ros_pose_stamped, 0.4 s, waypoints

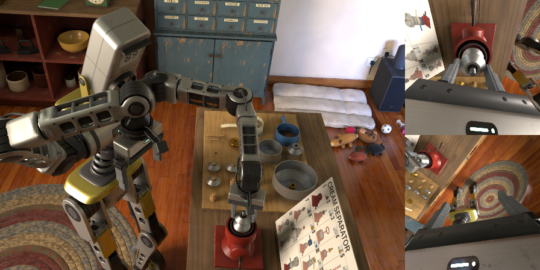R 354 -192 1330, 0 0 -100, 0 -100 0, 110. L 509 103 964, 0 0 -100, -94 -35 0, 56. Base. Camera 840 -676 2036, -41 63 -66, 82 57 4
right_pose: {position: {x: 0.3542, y: -0.1925, z: 1.3298}, orientation: {x: -1.000, y: 0.000, z: 0.000, w: 0.000}}
right_gripper: {position: 0.1100}
left_pose: {position: {x: 0.5092, y: 0.1030, z: 0.9642}, orientation: {x: -0.822, y: 0.570, z: -0.001, w: 0.001}}
left_gripper: {position: 0.0561}
base: {forward: 0.0000, left: 0.0000, turn_left: 0.000}

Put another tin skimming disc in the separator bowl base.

left_pose: {position: {x: 0.5094, y: 0.1025, z: 0.9443}, orientation: {x: -0.822, y: 0.570, z: -0.001, w: 0.001}}
left_gripper: {position: 0.0540}
